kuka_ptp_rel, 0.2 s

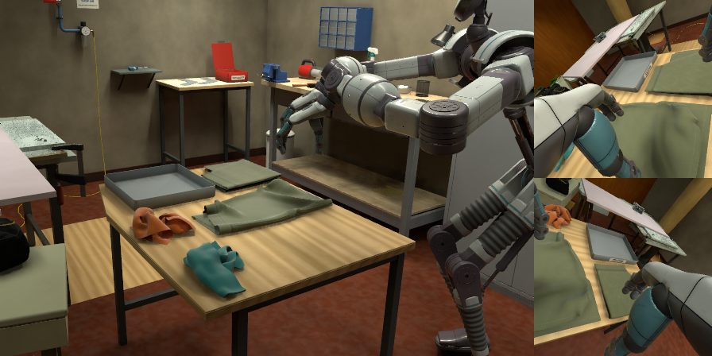R joints 101 42 -77 117 44 -85 72, 719 -80 937, 0 0 -100, 100 0 0, 100, tips 21 -2 154, 30 118 155, 6 118 155. L joints 96 52 -72 118 45 -80 64, 722 170 935, 1 0 -100, -100 0 -1, 100, tips 21 2 153, 30 -118 154, 5 -118 155. Torso joints 420. Base. Camera 743 1850 1372, 5 -95 -31, -100 -6 3

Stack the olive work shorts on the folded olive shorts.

R: PTP_REL {A1 0.04, A2 -0.02, A3 0.00, A4 0.14, A5 -0.03, A6 -0.14, A7 0.09}
L: PTP_REL {A1 -0.01, A2 0.13, A3 0.04, A4 0.16, A5 0.00, A6 0.01, A7 0.05}
SET_base({forward 8.2, left -35.6, turn_left 2.82})
